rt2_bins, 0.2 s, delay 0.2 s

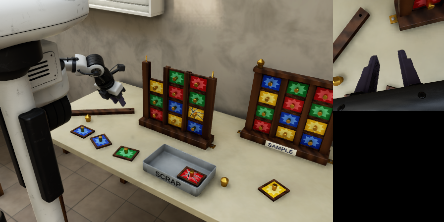R 697 180 144, 51 0 -86, -1 -100 -1, 31. Base. Camera -96 -553 697, 74 46 -49, 54 -84 2

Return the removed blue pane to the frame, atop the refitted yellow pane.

0 112 152 117 127 175 129 183 128 128 128
